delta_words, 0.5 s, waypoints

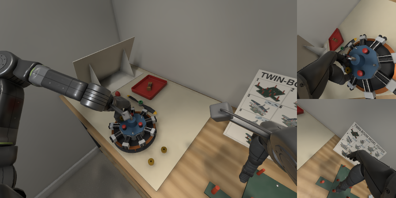R 215 324 137, 0 100 0, 67 0 74, 96, tips 15 -12 123, 21 106 124, 4 106 125, -13 107 122, -28 104 102. L -156 459 381, -23 97 2, -52 -10 -85, 21, tips 16 -28 124, 24 -64 125, 7 -65 125, -10 -40 61, -21 -39 55. Base. Camera 1398, -5 68 73, 100 8 0

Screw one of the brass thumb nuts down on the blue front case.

R right 1 near 1 L right 1 away 2 ccw 62 close 2t498497500i500500501m500502500r500499505l500500504 B500500500
